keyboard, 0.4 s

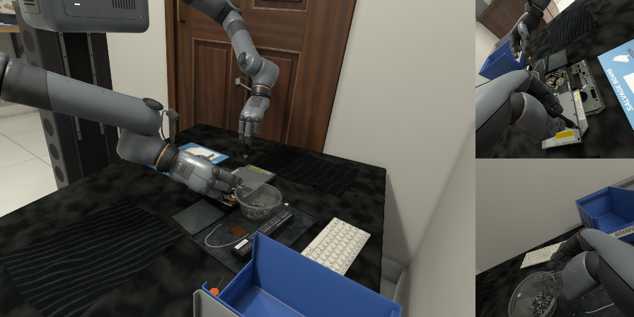R 8 333 573, 72 50 48, 55 -1 -83, 8, tips 17 29 123, 25 63 125, 6 44 75, -13 40 66. L 54 342 851, 1 100 1, 30 -2 95, 8, tips 17 -34 123, 25 -58 124, 6 -59 124, -14 -43 56. Base. Camera 960, 3 44 90, 100 -7 0

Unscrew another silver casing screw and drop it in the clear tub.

L> d2 f1 w5 k2 e44 j2 x8
